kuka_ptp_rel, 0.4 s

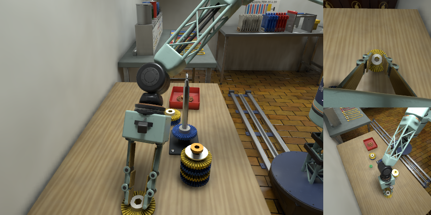R joints -25 71 62 47 36 -88, 977 602 44, 11 52 -85, 98 -22 0, 40. Torso joints 157. Camera 876 1003 561, 6 -87 -49, -100 -6 -2

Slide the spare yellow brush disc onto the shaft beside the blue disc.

PTP_REL {A1 1.16, A2 -5.09, A3 4.12, A4 -1.28, A5 3.28, A6 -3.01}
GRIP(26.7)
